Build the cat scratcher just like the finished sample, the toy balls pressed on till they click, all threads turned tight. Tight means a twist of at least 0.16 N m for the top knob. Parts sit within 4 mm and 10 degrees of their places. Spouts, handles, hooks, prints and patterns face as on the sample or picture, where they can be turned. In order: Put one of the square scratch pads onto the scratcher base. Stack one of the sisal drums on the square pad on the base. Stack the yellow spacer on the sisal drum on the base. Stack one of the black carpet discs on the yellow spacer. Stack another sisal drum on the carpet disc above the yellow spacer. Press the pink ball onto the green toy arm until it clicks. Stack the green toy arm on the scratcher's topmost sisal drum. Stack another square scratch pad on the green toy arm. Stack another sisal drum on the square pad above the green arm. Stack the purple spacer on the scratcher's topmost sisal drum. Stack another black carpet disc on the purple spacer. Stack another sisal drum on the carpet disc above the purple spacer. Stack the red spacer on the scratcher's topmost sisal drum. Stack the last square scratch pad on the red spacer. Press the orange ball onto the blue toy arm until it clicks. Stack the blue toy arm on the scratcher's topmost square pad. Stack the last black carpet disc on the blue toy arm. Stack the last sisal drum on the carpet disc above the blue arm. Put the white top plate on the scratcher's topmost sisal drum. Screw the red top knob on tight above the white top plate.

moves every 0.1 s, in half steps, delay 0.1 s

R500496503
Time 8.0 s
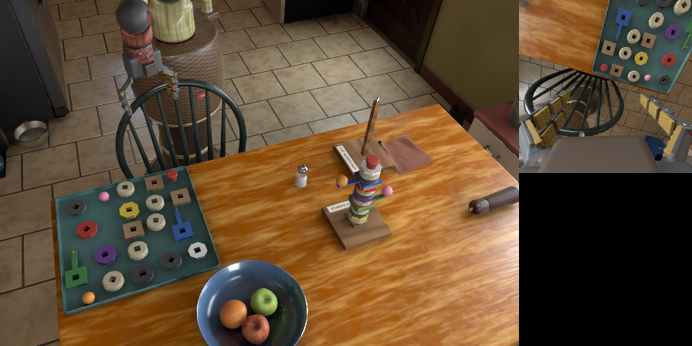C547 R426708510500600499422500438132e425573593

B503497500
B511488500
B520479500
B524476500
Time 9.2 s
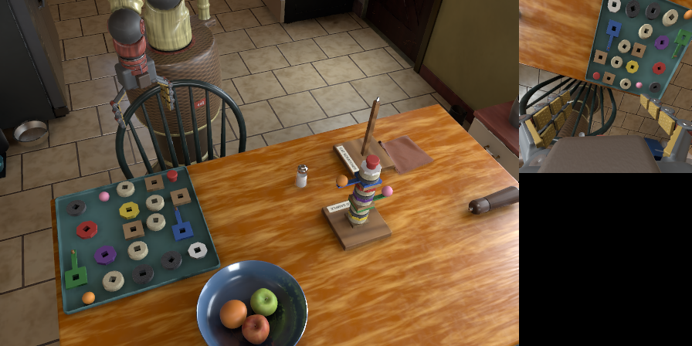C547 R424707496500600499422499438132e423573578

hold
hold
hold
hold
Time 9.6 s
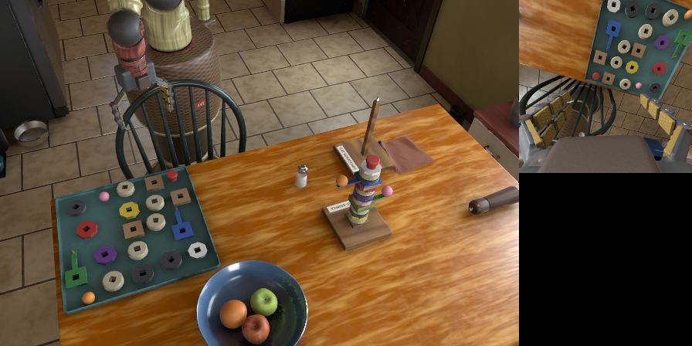C547 R424707496500600499422500438132e423573578

R500504500
R501516501e501520496
R500530503e501538499
R500542506e501548496
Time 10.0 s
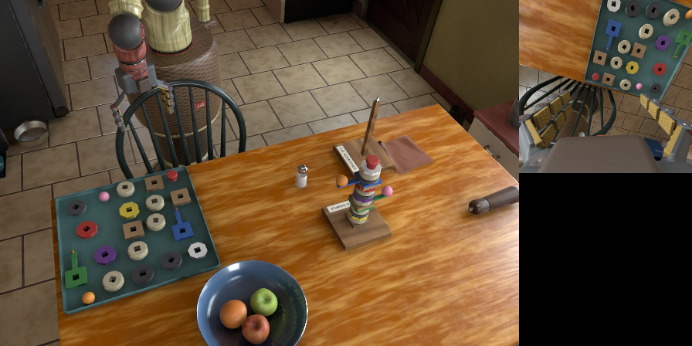C547 R424711495500600499422500438132e423574578

R500548503e501548490
R500546503e501546490
R500540503e500544494
R500536503e500542497
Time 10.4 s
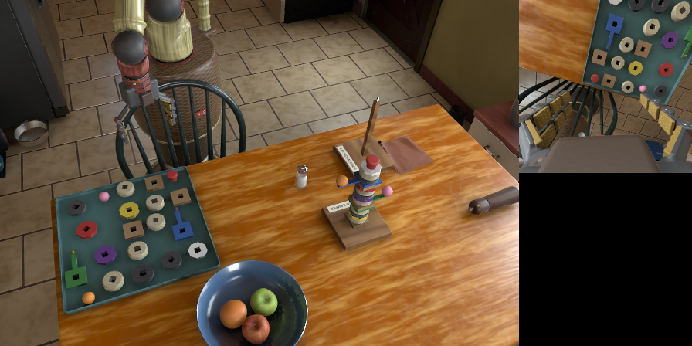C547 R424721495500600500422500438132e423584577

R499536504e500542497
R500536503e501542496
R500532503e501540499
R500524503e500538503
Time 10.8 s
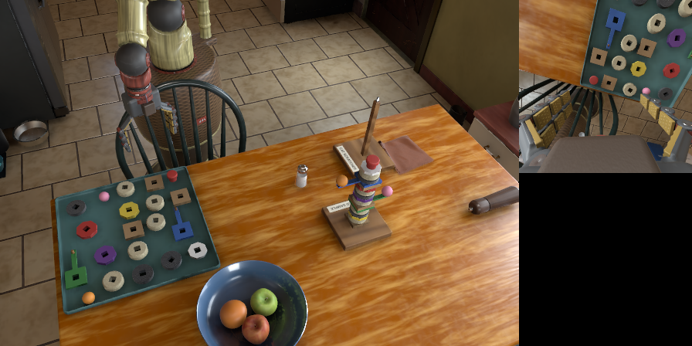C547 R424730496500600499422500438132e423593577

hold
hold
hold
hold
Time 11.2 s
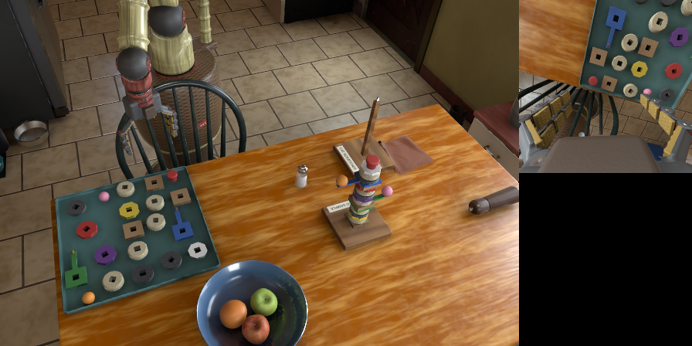C547 R423732496500600499422500438132e423598578

hold
R497504492500498500460
R492512482499494499460
R486522468497484497460
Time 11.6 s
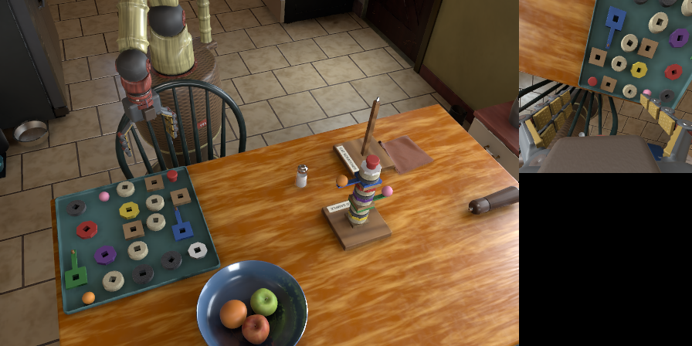C547 R423734493500600499423500436132e422599575

R482528460496474496500
R482530457494468495500
R484526458493466493460
R484522461493464493460
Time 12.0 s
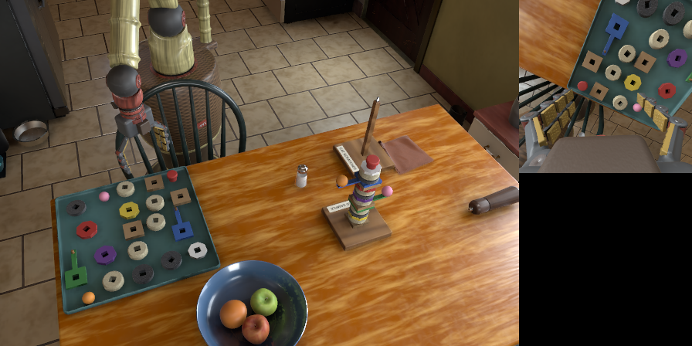C547 R419741484505600497439501420115e419604566

R485522463493464493460
R484526464494464492461
R484526461495464490500
R484524461495464490500
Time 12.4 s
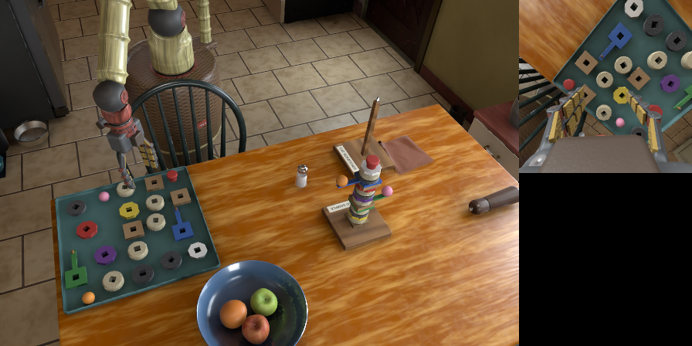C547 R416746476511599496461500408083e416608560

R484524461495464490500
R484524461497464492500
R485524463497464492500
R485524463497464492500
